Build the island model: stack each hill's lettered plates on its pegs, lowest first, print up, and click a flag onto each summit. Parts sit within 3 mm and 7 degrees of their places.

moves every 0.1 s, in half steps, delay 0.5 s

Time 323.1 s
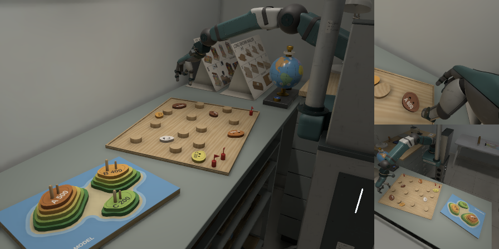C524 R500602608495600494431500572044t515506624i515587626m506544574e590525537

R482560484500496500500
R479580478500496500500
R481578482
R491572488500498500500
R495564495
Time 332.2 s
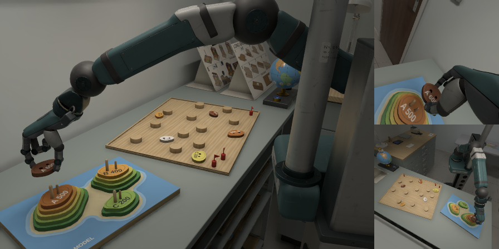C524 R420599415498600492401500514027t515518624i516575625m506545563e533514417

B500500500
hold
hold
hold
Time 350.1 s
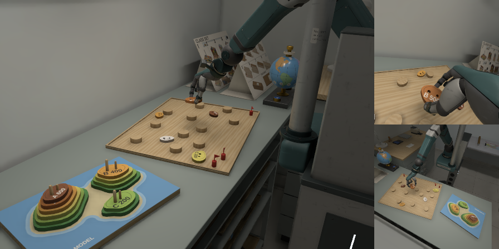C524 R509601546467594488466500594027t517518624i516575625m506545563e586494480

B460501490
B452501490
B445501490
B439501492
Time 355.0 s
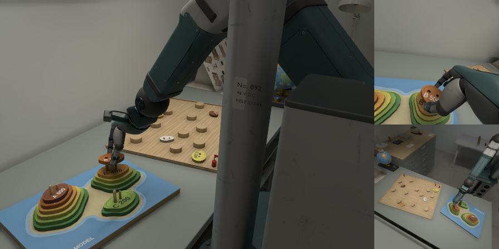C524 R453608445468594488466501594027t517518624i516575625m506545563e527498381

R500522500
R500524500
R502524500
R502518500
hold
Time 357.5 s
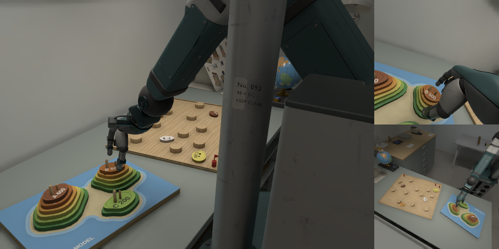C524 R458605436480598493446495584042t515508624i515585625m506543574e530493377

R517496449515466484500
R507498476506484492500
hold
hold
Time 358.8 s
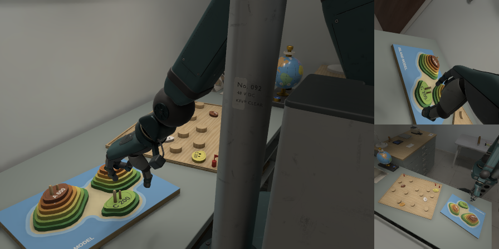C524 R472602407508597524404500528041t515508624i515585625m506543574e542481359

B563500503
B568500504
B571500505
B573500505
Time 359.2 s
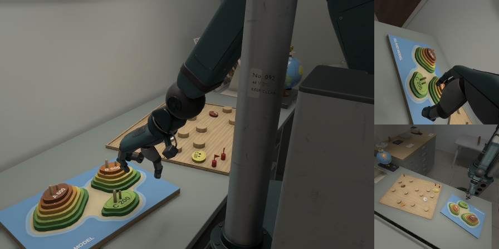C524 R478602419507597524404500527041t515508624i515585625m506543574e547481368

B573500505
B570500505
B566500504
B561500504
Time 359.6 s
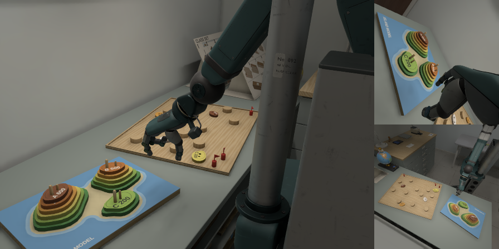C524 R490602441507597525404500526041t515508624i515585625m506543574e559481390

B554500504
B546500503
B536500502
B526500502
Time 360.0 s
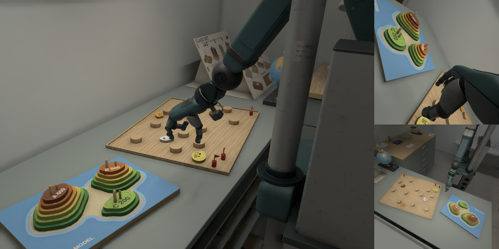C524 R503602465507597524403500525041t515508624i515585625m506543574e573481416

B515500501
hold
hold
hold
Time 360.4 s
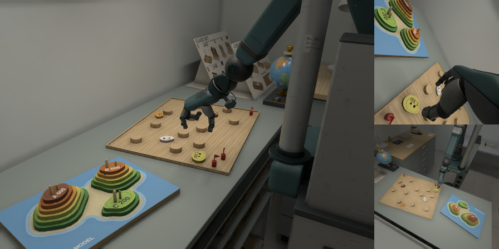C524 R512602483507597524403500524041t515508624i515585625m506543574e583481435

hold
hold
hold
hold
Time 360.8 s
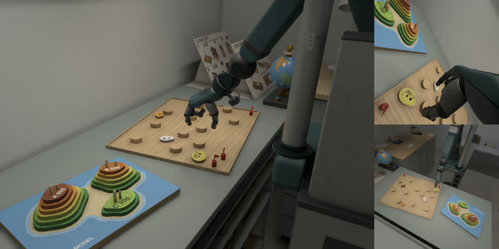C524 R515602488506597524403500524041t515508624i515585625m506543574e587481442

hold
hold
hold
hold
R499532496t500499500i500501500
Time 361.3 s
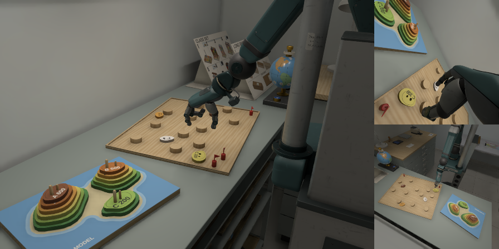C524 R515602488507597525403500524041t515508624i515585625m506543574e586481442

R498564492498500500500
R496582491
R496578493
R499570494
R500562498
R500556498
R500552498
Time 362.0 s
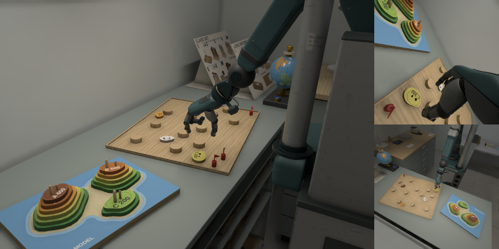C524 R514610487507597524403501524042t515508624i515586625m506543574e582483444

R500532500
R500512500
hold
Ri500501500
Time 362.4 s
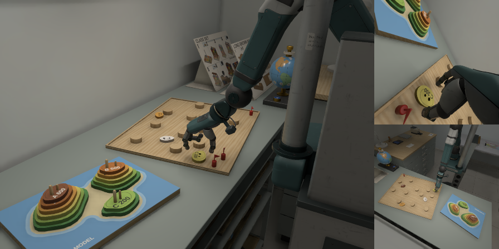C524 R514624486506597524403501524043t515507624i515586625m506543574e572491450

Rt500506500i500494500
Rt500512500i500488500
hold
Ri501488500
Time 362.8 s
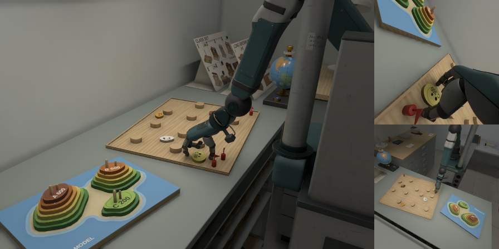C524 R514629486506597524403500524043t515507624i515585625m506543574e567495453

Rt501510500i501488500
Rt501510500i501487500
Rt501510500i501492500
Rt502510500i502491500
Rt502501499i502493499
Rt502506499i502488498m500500498
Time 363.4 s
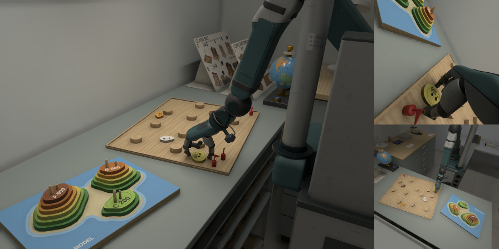C524 R514628486506597524403500524035t514512625i514580626m506543574e567495453

Rt502507499i502487498m500500497
Rm500500497
Rm500500497
Rm500500497
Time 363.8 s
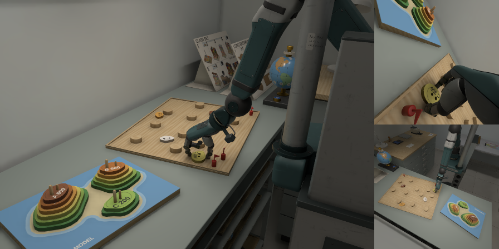C524 R514628486506597524403500524029t514517625i514577626m506543574e567495453

hold
R504508499498502499500m500500497
R504506501490512502500
R502506501482524504500
R503504503477532507500m500501498
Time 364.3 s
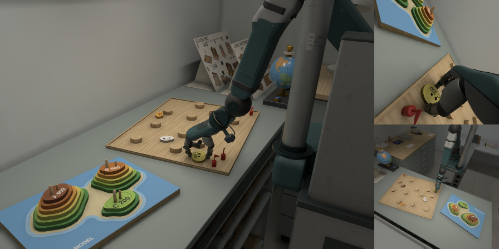C524 R513628486505597524403500524028t514517624i514574626m507543570e567495453

R505504505476538510500
R508504506474540512500
R508504506475542514500
R508504506477542516500
R507506504477540518500t505507499i500492499
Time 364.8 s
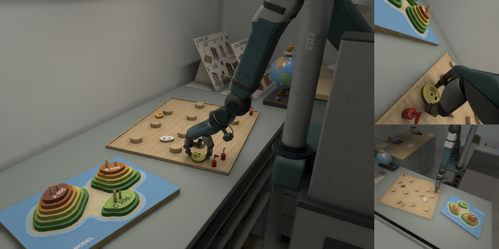C524 R513628486505598518405499531027t513517624i515574626m507543567e568495453

R507506504480540519500
R507506504480540521500
R507506503484534520500
R504506501487524515500
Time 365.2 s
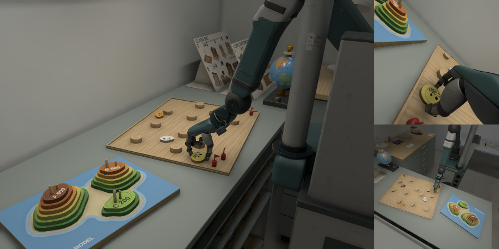C524 R514628486499600500417499556027t512517624i516573626m507544565e568495454

R500506500499504502500
R498506500506486490500
R500506498506484488500
hold
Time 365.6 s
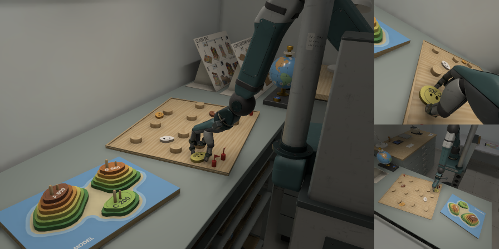C524 R514628487487599489433499574027t512517624i515573626m507544565e569495456

Rt499507500
R500506498500500500500
hold
hold
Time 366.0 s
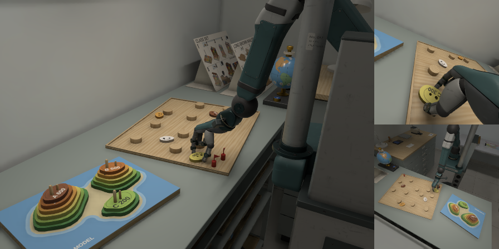C524 R514628487481597486439499579028t517516624i515573626m507544565e569495456

Rt498511498i501490498
Rt498517497i502484497m500500501
Rt499524495i503478494m500500499
R501506498
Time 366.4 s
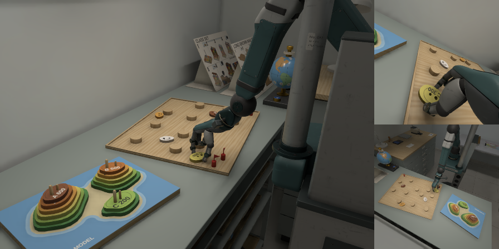C524 R514628487484598487436500577028t517516624i515573626m507544565e569495456

Rt499523495i504478494m500500498
hold
R501502498
R500480498
R498456499501496496500
R493444496504484489500t500519496i502481495m500501499
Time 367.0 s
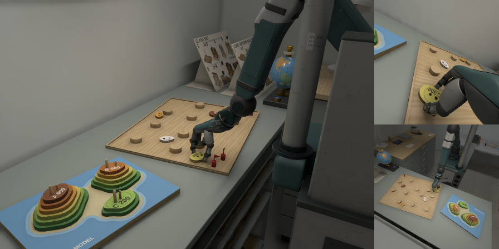C524 R514628487484598487436500577027t517517624i514572625m507544565e569495456

R488450493507470478500t500512498i500487497
R481468490511452467500t501511499i500489498
R477482489513440458500
R476490485512430456500
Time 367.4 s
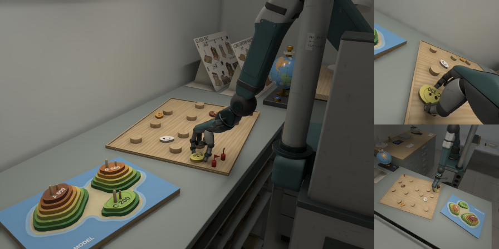C524 R514627487484598487437500577026t515517624i516572626m507544563e570494455

R476492483510426457500
R478492483509424459500
R478492485506424462500
R479492482504422462500
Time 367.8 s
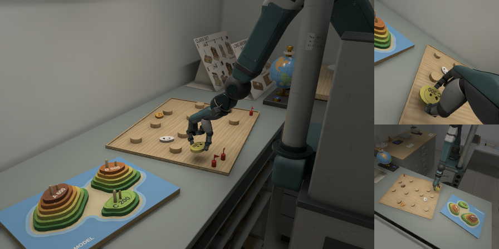C524 R513618486500600490423506564028t514516624i515572626m507545563e575489450

R479492482500422465500
R481492482499420467500
R484492485495420468500
R484492485493420469500t502513498i502488498
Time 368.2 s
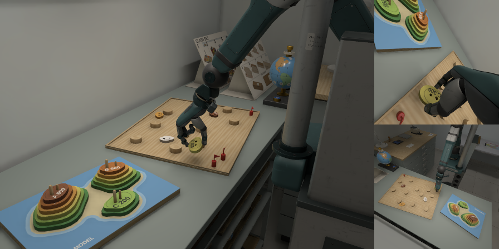C524 R510616484528596505407526526028t514516624i515572626m507545563e571491449

R484492485489420470500t502516497i502486497
R484492485485420473500t502518497i502484496
R487490487482420473500t502519496i502481495
R487490489478420474500t501521496i502479495
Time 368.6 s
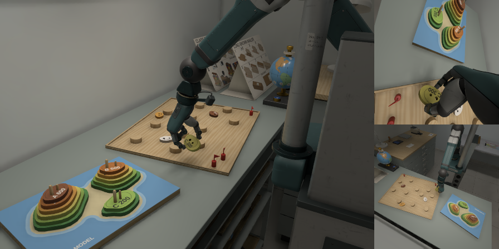C524 R506614481543585530419552471028t514516625i515572626m507545563e564495448

R487490489474422475500t502523495i503477494
R488490491470422478500
R485488489466424479500
R486486491463426480500
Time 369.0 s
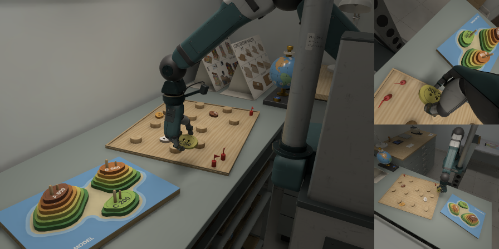C524 R502612479538579548460561431027t515517624i515572626m507545563e557501447

R484488491458428479500
R484488493457432481500
R484490493455438484500
R486490493460450489500
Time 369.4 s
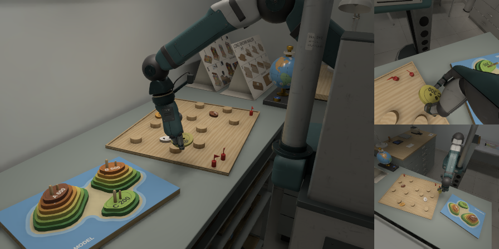C524 R499610477523582552515549414027t515517624i515572626m507545563e551508447

R490494494469464491500
R495496497483480496500t502519496i502480495
R498500499t502513498i501487497
Rt501511499i500489498
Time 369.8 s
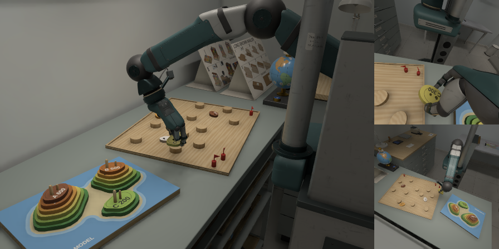C524 R496608474513593536563520425027t515517624i516572626m507545563e545518448

hold
Ri501489498
Rt501512498 B495500499
B486500498
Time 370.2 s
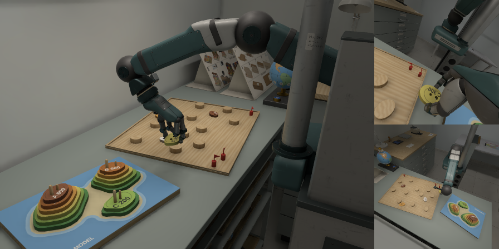C524 R493606473512598518582500442027t515517624i516572626m507545563e541526449

B474500496
B464500495
B454500493
B446500492
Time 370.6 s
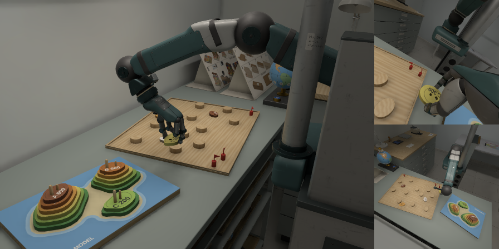C524 R493607473512598517582500443028t515516625i514572626m507545563e541526449

B439501491
B434501491
B430501491
B428501492
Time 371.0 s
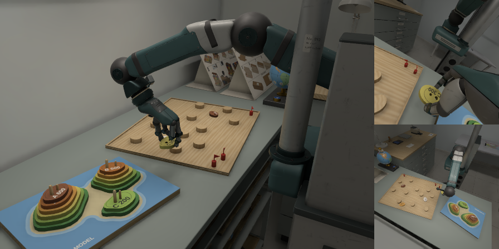C524 R490607466512598517582500442028t515517624i515573626m507545563e537526442

B427501491
B429501491
B432500492
Rt500512498 B437500492
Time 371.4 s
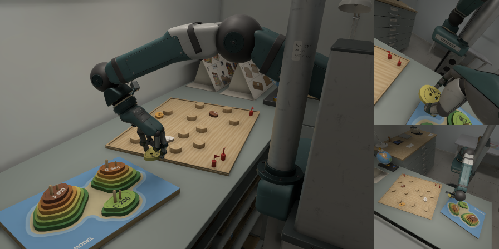C524 R480607448512598517580501440028t515517624i515573626m507545563e527526423

B443500492
B451500492
B460500494
B469500496
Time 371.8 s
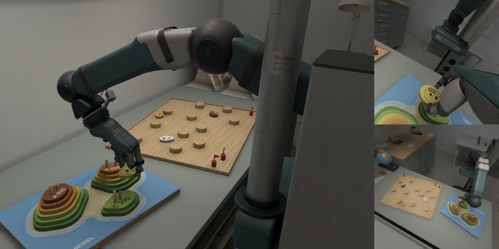C524 R467607425513598517578501438028t515517624i515573626m507545563e513526399

B480500497
hold
hold
hold
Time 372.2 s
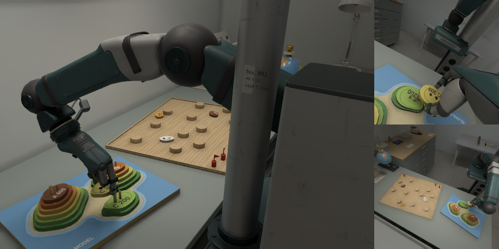C524 R456607407513598517577501436028t515517624i515573626m507545563e501526380

hold
hold
R513500520496502501500
R526498541495502503500
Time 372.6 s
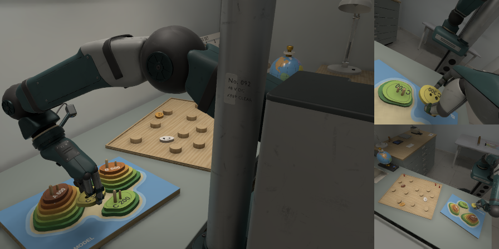C524 R451607400513598517577501436028t515517624i515573626m507545563e497526373

R539498561493504504500
R542498564491504506500
R536500557493504504500
R526500543495504503500
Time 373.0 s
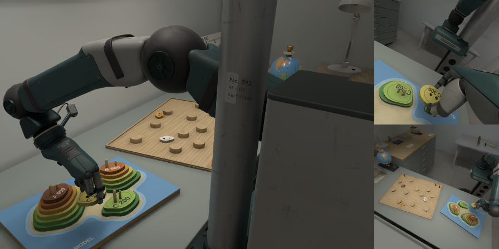C524 R452607401513598516577501436028t515517624i515573626m507545563e497526373

R516500523
hold
hold
hold
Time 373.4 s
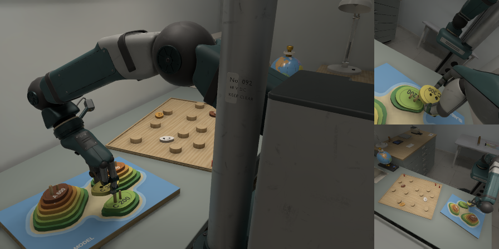C524 R458606411511599511575499434028t515517624i515573626m507545563e501525380

hold
R500498500
hold
hold
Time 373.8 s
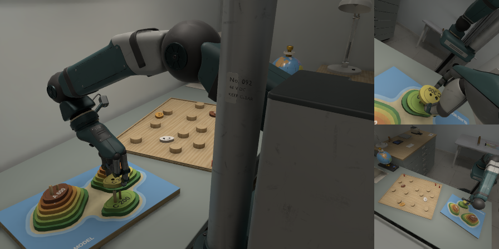C524 R462606417509599508574498432028t515517624i515573626m507545563e503525384

hold
hold
hold
R505512503498498500500
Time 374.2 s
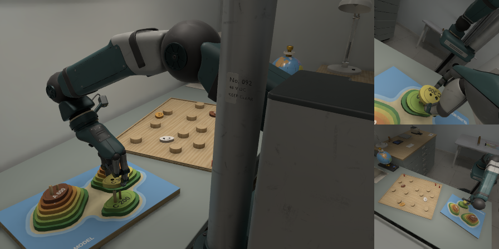C524 R462606417509599508574499433028t515517624i515573626m507545563e503525383

R505524505496496501500
R505528505
R502524501
R501518498t499512499i502488498
R500516498
hold
R500504502
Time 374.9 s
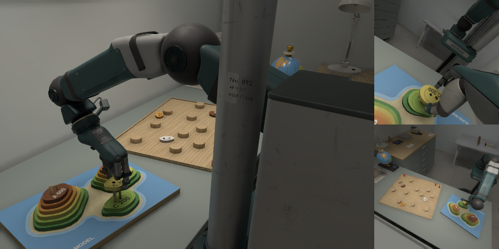C524 R462610418509599506575497434028t515517624i515573626m507545563e503526384

R502500501500500502500
Rt502512498
R500498500
hold
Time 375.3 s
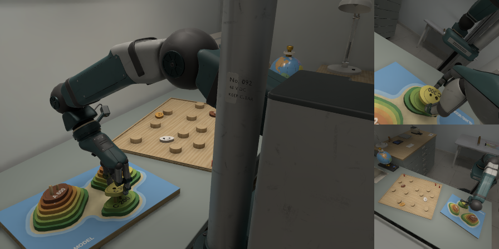C524 R462613418509599506575497434028t513516625i515572626m507545563e502528385

R500500500
R500510500
R500518500
R500526500
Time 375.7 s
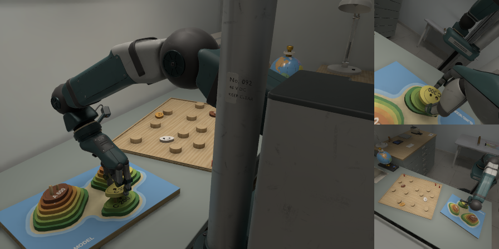C524 R462614418508599507575498434028t513517625i515573626m507545563e503528385

R502528500
R502520500
hold
R500500500t503512499
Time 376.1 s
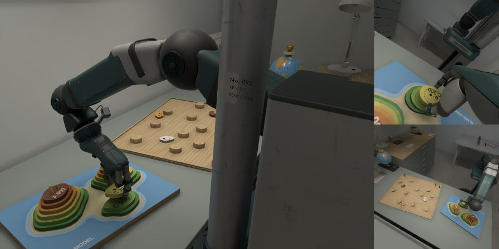C524 R462615418508599507575498434028t513517624i515573626m507545563e502528385

hold
Rt502509499i500491499
Rt500503500i500497500
Rt499499500i500501500
